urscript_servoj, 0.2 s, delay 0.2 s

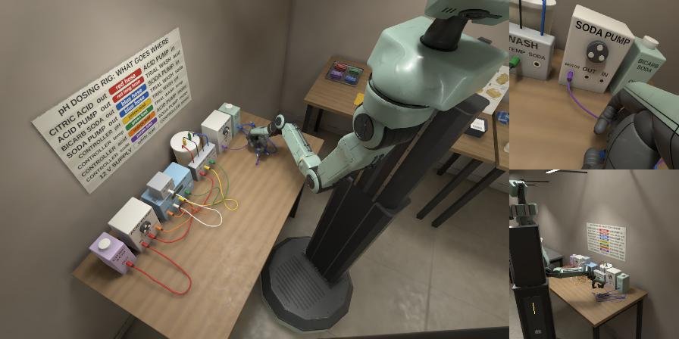R joints 105 13 82 24 -67 -21, 45 -557 924, 21 7 -97, 13 -99 -5, 12, tips 22 34 129, 23 78 131, 8 53 89, -13 48 79. Torso joints 830. Base. Camera 629 222 1976, -37 -50 -78, -82 57 3
servoj([1.8267, 0.2245, 1.4324, 0.4200, -1.1748, -0.3742])
rq_move(228)
set_thumb([0.022, 0.034, 0.129])
set_index([0.023, 0.078, 0.131])
set_middle([0.008, 0.053, 0.089])
set_ring([-0.013, 0.048, 0.079])
set_torso([0.830])
set_base([0.000, 0.000, 0.0000])

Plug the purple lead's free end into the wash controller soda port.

servoj([1.8838, 0.2555, 1.3413, 0.5743, -1.1948, -0.8762])
set_thumb([0.022, 0.034, 0.128])
set_ring([-0.013, 0.048, 0.080])
